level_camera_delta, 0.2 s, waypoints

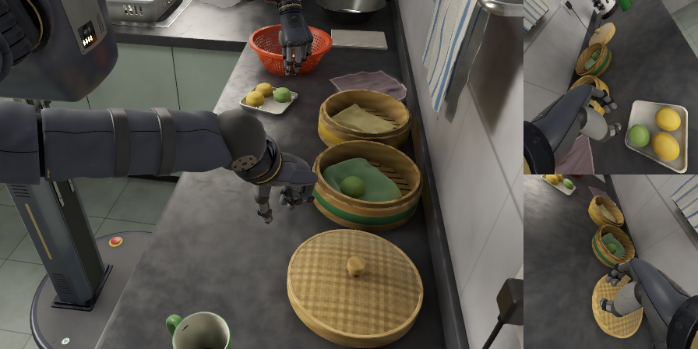R 29 497 527, 0 100 0, 67 0 74, 33, tips 15 23 124, 24 70 125, 7 71 125, -10 40 66, -21 39 60. L 76 529 1115, 0 100 0, -25 -1 97, 28, tips 15 -25 124, 24 -68 125, 7 -68 125, -10 -40 66, -21 -39 59. Base. Camera 648, 0 63 78, 100 0 0

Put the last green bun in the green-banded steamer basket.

R500500500500500500501t500500500i500500500m500500500l500500500 L499501501500500500508t500507500i500492500m500492500r500500500l500500500 B500500500
